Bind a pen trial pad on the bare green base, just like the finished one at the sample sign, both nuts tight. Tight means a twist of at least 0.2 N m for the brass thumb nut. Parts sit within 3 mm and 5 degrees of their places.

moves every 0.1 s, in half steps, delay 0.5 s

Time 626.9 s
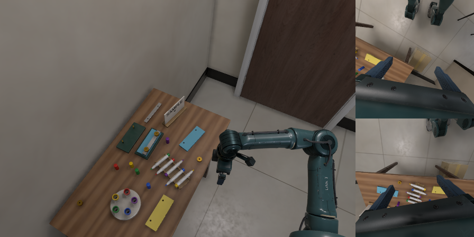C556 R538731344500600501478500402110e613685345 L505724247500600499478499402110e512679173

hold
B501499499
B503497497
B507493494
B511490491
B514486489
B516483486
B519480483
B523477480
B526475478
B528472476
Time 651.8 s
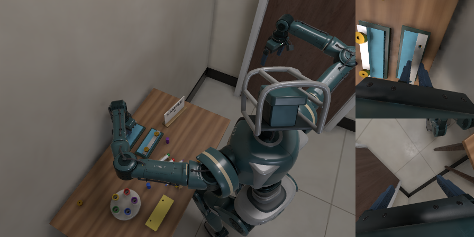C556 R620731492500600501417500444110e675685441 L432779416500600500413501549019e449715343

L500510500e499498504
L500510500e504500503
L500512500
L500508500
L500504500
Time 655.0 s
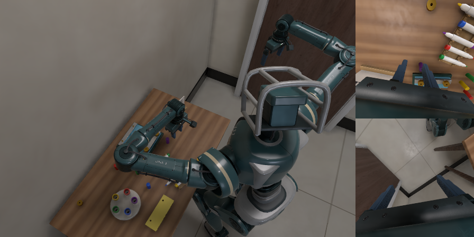C556 R620731492500600501417500444110e675685441 L502769405500600500446500416039e452706353

hold
hold
hold
hold
hold
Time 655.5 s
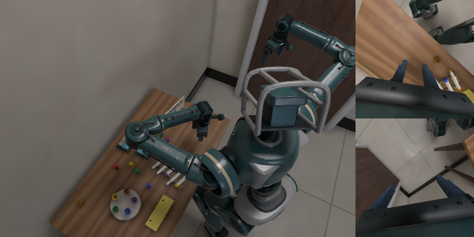C556 R620731492500600501417500444110e675685441 L527769401500600500493500400039e460703370

L500500500500498500500
L502500502
hold
hold
hold
B499502500
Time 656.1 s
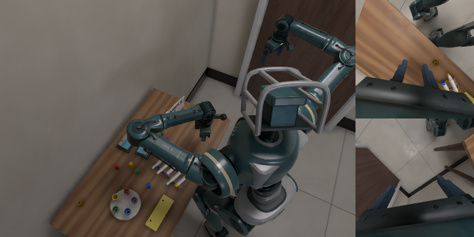C556 R620731492500600501417500444110e675685441 L528769401500600500493500400039e460703370

B494507500
B487515500
B480523500
B477527500
B477527499
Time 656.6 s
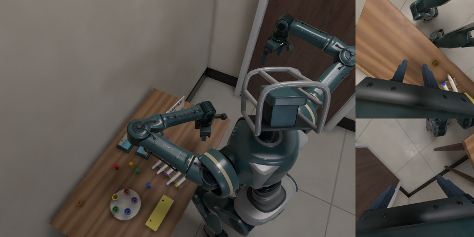C556 R620731492500600501417500444110e675685441 L528769401500600500494500400039e460703370

B480524499
B485517500
B492508500
hold
hold
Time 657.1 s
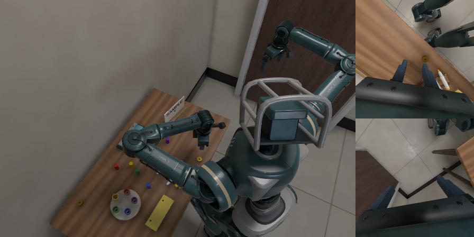C556 R615731475500600501417500444110e671685426 L524769384500600500494500400039e456703356

hold
hold
hold
hold
L500520498
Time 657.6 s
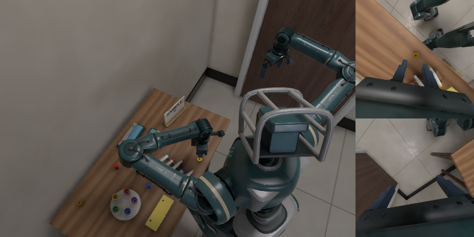C556 R614731471500600501417500444110e670685420 L523769380500600500494500400039e454703350

L499540496
L499548496
L498544498
L500526498
hold
L500500500
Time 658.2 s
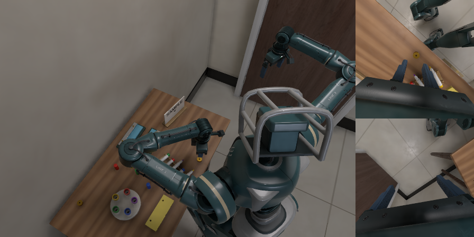C556 R614731471500600501417500444110e669685420 L523772380500600500494500400039e454706350

hold
L500504500
L500520500500502502500
L500538498500504502500
L500546498500504500500
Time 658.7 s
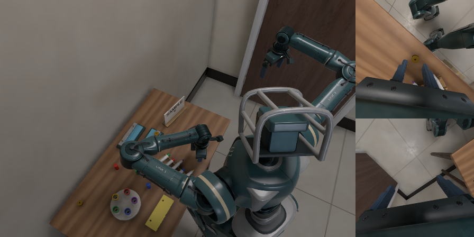C556 R614731471500600501417500444110e669685420 L523779379500600500494500400039e454710351

L500544498
L502526500500502500500
L502508500
L500500500
hold
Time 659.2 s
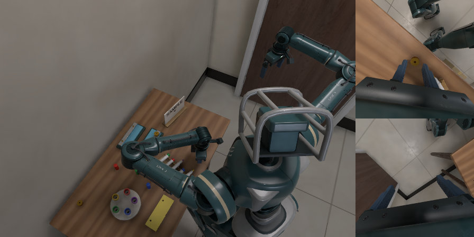C556 R614731471500600501417500444110e669685420 L523786379500600500492500400039e454714352

L500500500500500500474
L500500500
hold
hold
hold
hold
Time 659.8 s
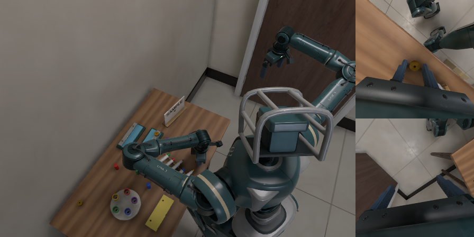C556 R614731471500600501417500444110e669685420 L523789379500600500491500400039e455716353

L500496500
L500474500
L496448501500498500500e497464491
L478426511500492500500e488450474
L454418521500484500500e480448455
L424442537500466500500
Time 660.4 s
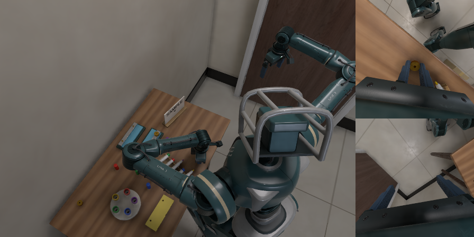C556 R614731471500600501417500444110e669685420 L523789379500600500491500400024e455716353

L400472550500448500500
L387492554500440500500
L385498556500440500500
L385500556500442500500
L385500556500440500500e494498483
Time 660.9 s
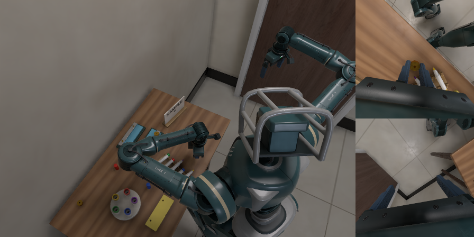C556 R614731471500600501417500444110e669685420 L516773383500600501500501400024e450705343

L385502556500440502500
L385500556502440502500
L385502556502440502500
L385502556500442502500
L388506556500446500500
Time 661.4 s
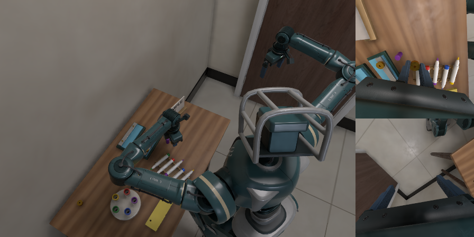C556 R614731471500600501417500444110e669685420 L482771399501600499558499418024e446707333

L397512553502454500500e519510549
L423526539502472502500
L454532525
L478524511
hold
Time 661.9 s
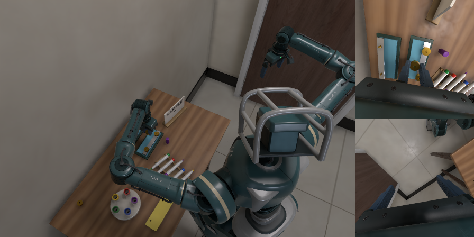C556 R614731471500600501417500444110e670685420 L451771414501600499592499461024e448709340

hold
hold
hold
L499500504
L501502508
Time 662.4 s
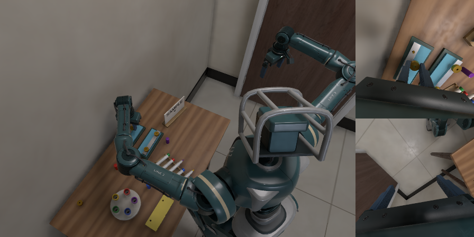C556 R614731471500600501417500444110e669685420 L439777420500600500596500473024e451713346

L500504510
L500504512
L500502512
L500502510
L500502510
L500502512
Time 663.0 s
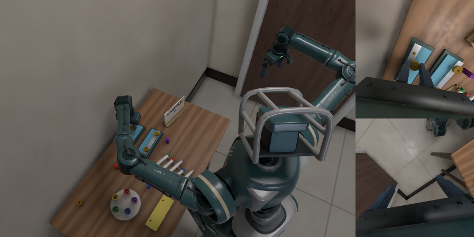C556 R614731471500600501417500444110e669685420 L439777422500600500596500472024e452713348

L498502512
L498502512502500500500
L500502512
L501504508
L499508504
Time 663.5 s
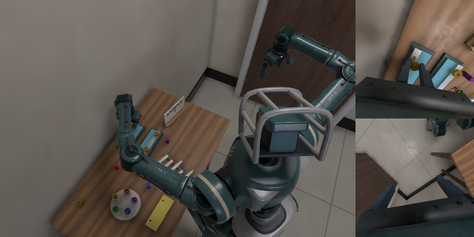C556 R614731471500600501417500444110e669685420 L439778424500600500596500472024e454714351

L500510500
L500512500
L500508500
L500504500
hold
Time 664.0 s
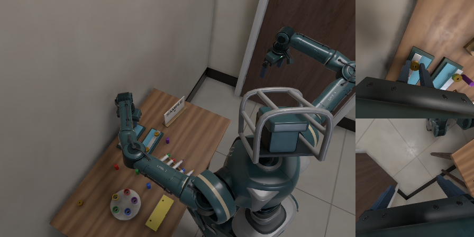C556 R614731471500600501417500444110e669685420 L439779427500600501596500472024e455715354

hold
L500502500500546500500
L500502500500592500500
L500502500500608500500e500500500
L500502502502608502500
L500502502502610502500
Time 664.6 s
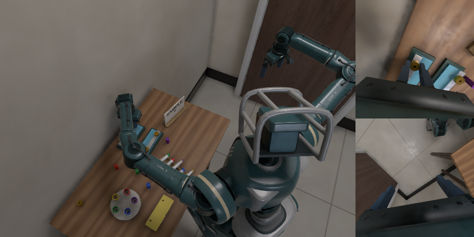C556 R614731471500600501417500444110e669685420 L439781427500600501596500472024e455716354

L500502500502610502500
Re498500500 L500502500502612502500e498498498
L500502500502610502500
L502502500502610502500
L502502500502610502500
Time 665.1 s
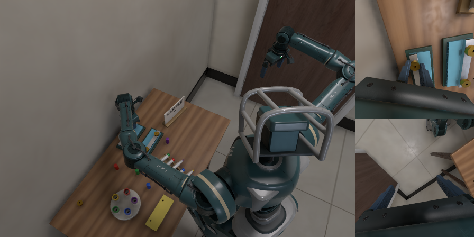C556 R614731471500600501417500444110e670685420 L439781427501600500533500406024e456717354

L502502500502610500500e498500500
L502502500500610500500
L500502500500610502500
L500502500502610502500
L500502500502610502500e498498498
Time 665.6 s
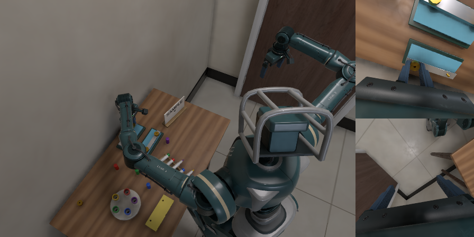C556 R614731471500600501417500444110e669685420 L439781427500600501443501418024e455717354

L500502500500610502500
L500502500500610502500
L500502500502610502500
L500502500502610502500e498498498
L500502500502604502500
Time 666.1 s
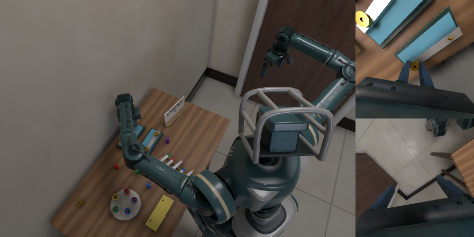C556 R614731471500600501417500444110e670685420 L439781427501600501400501507024e455718354

L500502500502564502500
L500502500502522502500
hold
hold
L500500500500500500500
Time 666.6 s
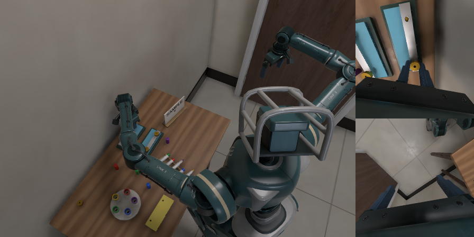C556 R614731471500600501417500444110e669685420 L439781427501600500463500593024e456718354

hold
hold
hold
hold
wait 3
L500500500500452500510
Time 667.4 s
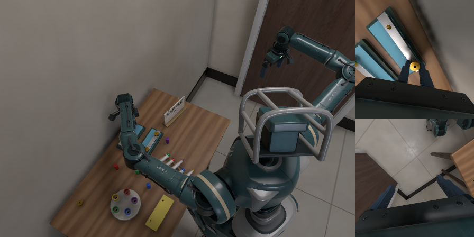C556 R614731471500600501417500444110e669685420 L439781427501600500473500596024e456718354

L500502500500404500500
L500502500500388498500
Re500500500 L500500500500388498500e500494500
L498500500498388498500
L500500502498386498500
L500500500500386500500
L500500500500388500500e498492500
L500500500498388498500
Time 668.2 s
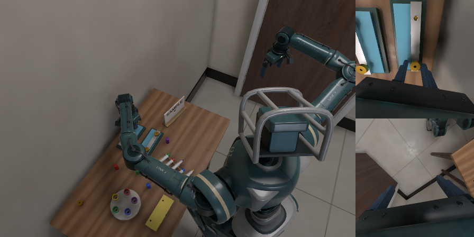C556 R614731471500600501417500444110e669685420 L439781427501600501413500550034e455718354

L500498502498386498500
L500500500500386498500
L500500500500388498500e498496498
L500500500500388498500
L502498500498386498500
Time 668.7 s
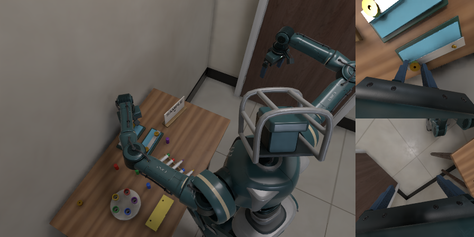C556 R614731471500600501417500444110e669685420 L439781427500600500415500448034e456717354

L500500498498386498500e500498502
L500500500500386500500
L500500500500388500500
L500502500498388498500e500496500
L500500500498386498500
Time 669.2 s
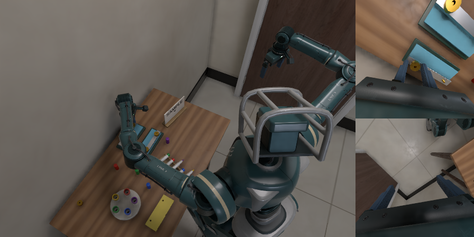C556 R614731471500600501417500444110e669685420 L439781427501600500505500400034e456717354

L500498502500396498500
L500500500500436500500
L500500500500476500500
hold
L500500500
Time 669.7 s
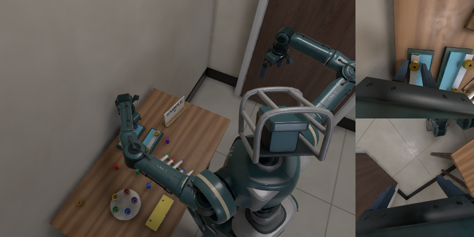C556 R614731471500600501417500444110e670685420 L439781427501600500590499457034e456716354

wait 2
L500500500500548500479e500496500
L500500500500596502500
L500500500502612502500
L500502500502612502500
L500502500500614502500e500498500
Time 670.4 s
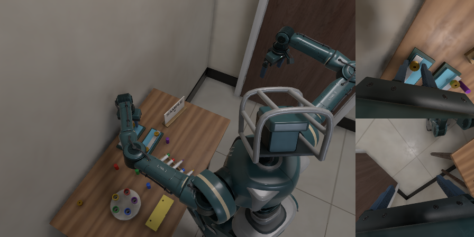C556 R614731471500600501417500444110e669685420 L439781427501600501599499484034e456717354

L500502500500614502500
L498502500502614502500
L498502500502612502500
L498502500502612502500e498500500
L498502502502612500500
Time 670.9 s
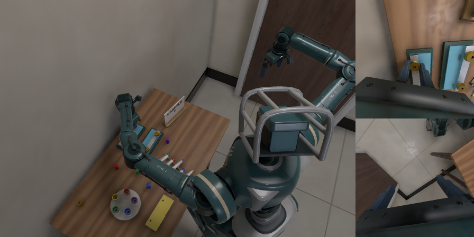C556 R614731471500600501417500444110e670685420 L439781427501600500541500409024e456717354

L500502502502614500500
L500502502502614502500e499500496
L500502502504614503500
L500502502502612500500
L500502502502612502500
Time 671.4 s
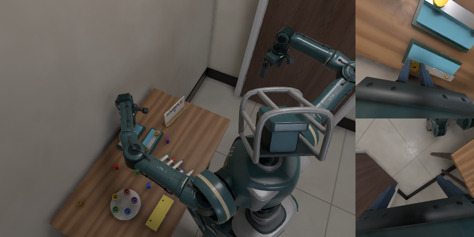C556 R614731471500600501417500444110e670685420 L439781427501600500449500414024e456718354

L500502502502614502500e498496498
L500502502502614502500
L500502502502612502500
L502502502502612502500
L502502502502606502500e500500500
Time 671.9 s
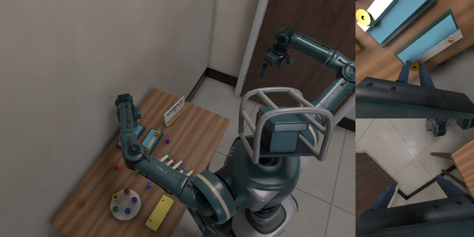C556 R614731471500600501417500444110e669685420 L439781427500600501401500514024e455719354

L502502502502566502500
L502502502502524500500
hold
hold
L502502500500452500510
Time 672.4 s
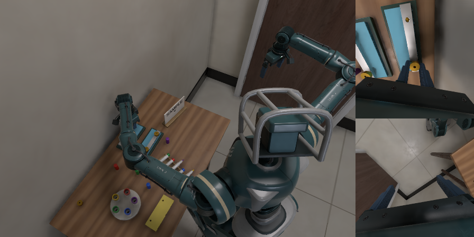C556 R614731471500600501417500444110e669685420 L438781427501600500454500589024e456719354

L502502500500404500500
L502502500500388498500e498494500
L500500500500388498500
L500498500500388500500
L500500500500386498500
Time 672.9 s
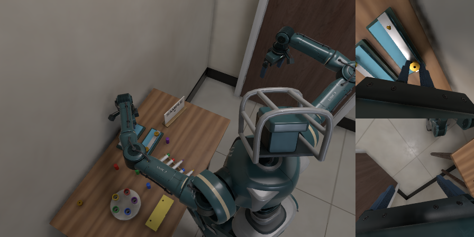C556 R614731471500600501417500444110e669685420 L438781427501600500468500595024e456719354

L498500500500386498500
L498500500498386498500e502492502
L500500500498388498500
L500498502498388498500
L502500500498386498500
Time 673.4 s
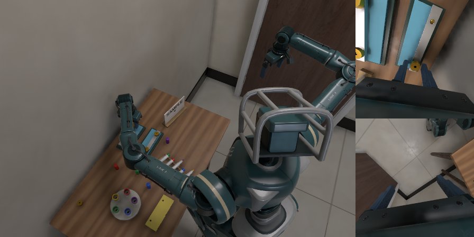C556 R614731471500600501417500444110e669685420 L439781427500600501402500519034e455718353

L502500500500386500500e498496500
L500500500500388500500
L500500500500388498500
L500502500498386498500e500496502
L500500500498386498500
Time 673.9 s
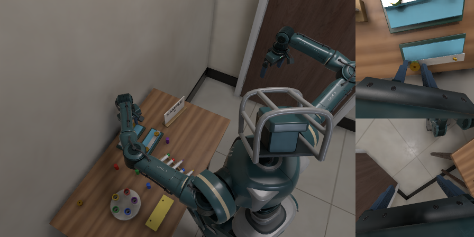C556 R614731471500600501417500444110e669685420 L439781427501600500445501417034e456718354

L500498500500386498500
L500500500500388498500
L500500500498388498500e500494502
L500500500498394500500
L500500500500434500500
